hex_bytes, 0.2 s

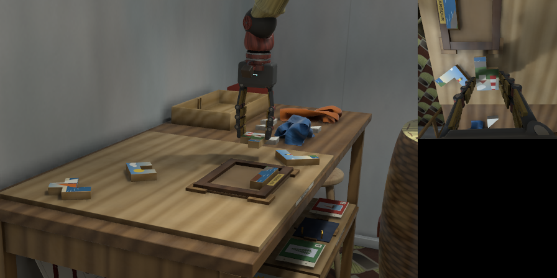R 129 338 1418, 0 100 1, -93 0 36, 58. Base. Camera 1226, 1 25 97, 100 -2 0

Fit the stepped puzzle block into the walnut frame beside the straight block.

9907A88007FC805351A88800800800
